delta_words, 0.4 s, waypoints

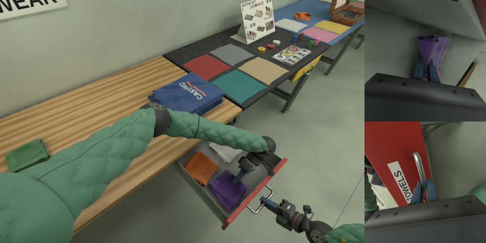R 348 807 253, -57 47 68, 30 88 -36, 12. L 244 802 342, -53 73 -44, -56 -69 -46, 11. Base. Head 0 48. Camera 1493, 0 75 66, 100 1 0

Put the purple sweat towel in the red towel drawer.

R right 1 down 1 tipnear 1 close 11 L right 1 down 9 away 2 tipaway 0 close 4 B500500500
